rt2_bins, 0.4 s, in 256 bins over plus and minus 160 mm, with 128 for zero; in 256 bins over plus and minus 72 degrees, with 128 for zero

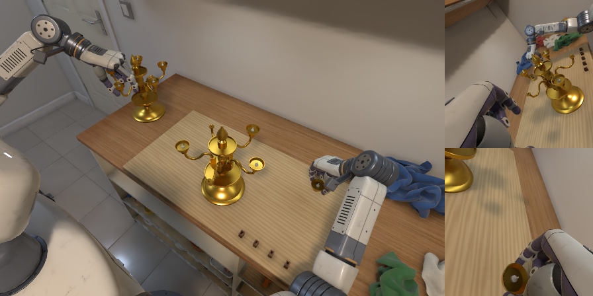R 657 -270 955, 1 0 -100, 50 87 1, 26, tips 15 16 124, 15 71 126, 6 44 65, -10 42 58, -22 41 53. L 453 302 1194, 13 -27 -95, -43 85 -30, 33, tips 15 -14 125, 15 -80 126, 6 -44 74, -10 -40 65, -21 -39 60. Base. Camera 131 -288 1603, 54 40 -74, 59 -81 -1

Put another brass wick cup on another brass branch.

0 77 150 176 129 127 128 226 128 133 127 129 123 126 128 128 127 128 128 127 128 129 126 128 128 128 128 128 128 167 128 128 128 128 128 128 128 128 128 128 128 128 128 128 128 128 128 128
